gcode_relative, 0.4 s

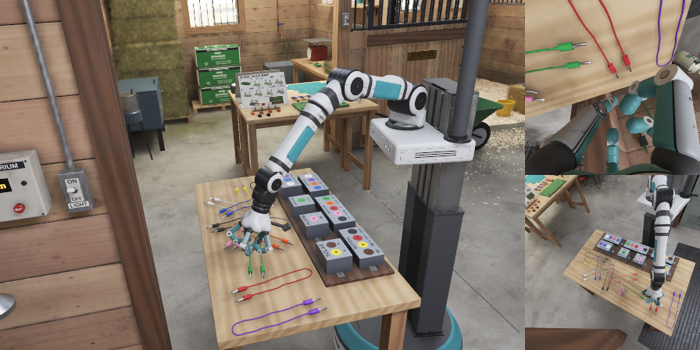R 694 413 127, 32 17 -93, 79 48 37, 20, tips 0 0 147, 26 -8 108, 16 21 108, -16 22 108, -26 -9 108. Base. Camera 636 1470 891, 0 -91 -42, -100 3 -5

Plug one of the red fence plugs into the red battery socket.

G91 G1 X5.6 Y13.7 Z-59.6 A2.0 B-1.2 C-6.2 S20.3
